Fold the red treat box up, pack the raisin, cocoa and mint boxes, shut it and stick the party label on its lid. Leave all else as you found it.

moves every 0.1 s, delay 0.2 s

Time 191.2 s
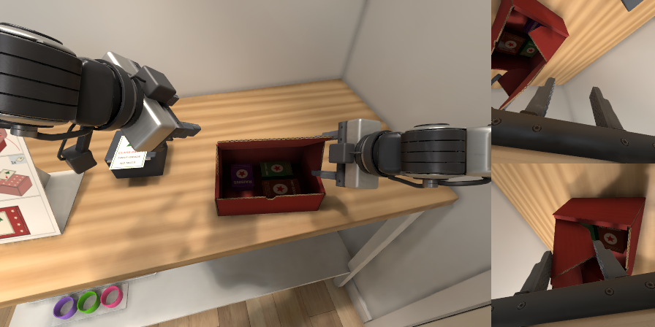C548 R533589336463568562496566425060e616526276 L471557329529567568443454569053e393491270 E495548

L524493505500515511500
L529495505499515511506
L536497505499515510500
L541500505500514509500e539491518
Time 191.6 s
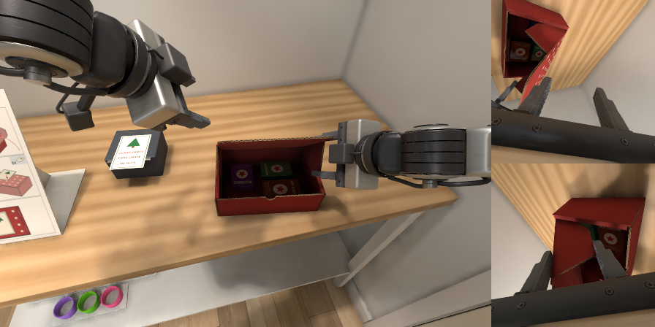C548 R533589336463569562496566425060e616526276 L478553332533572561469448579064e400485271 E495548

L546508504500510507500e545496521
L548514504500505504500e547502522
L542515503500502501500e540506519
L532512502e530505513
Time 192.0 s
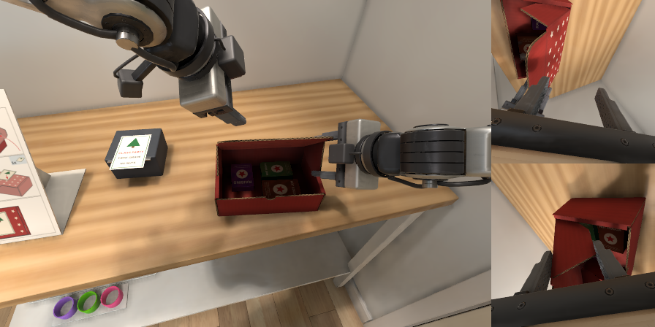C548 R533589336463569562496566425060e616526276 L498555334534578553493446584070e422481282 E495548

L517507501
hold
hold
hold
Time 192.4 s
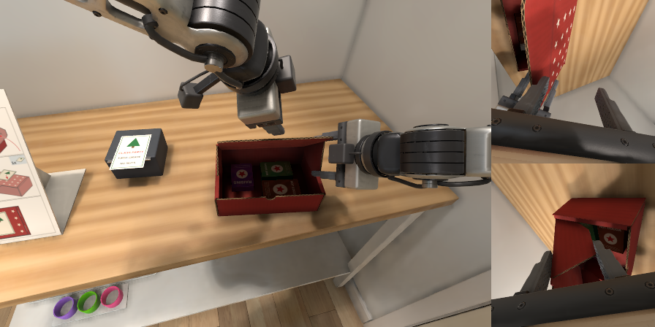C548 R533589336463569562496566425060e616526276 L510559335534578553494446584070e431483285 E495548

R500500500501500500510 L499501499
R502500501501500500508 L499504497500501500500
R514498504498499500500 L499506494
R526497510495499500492e511500479 L500509491
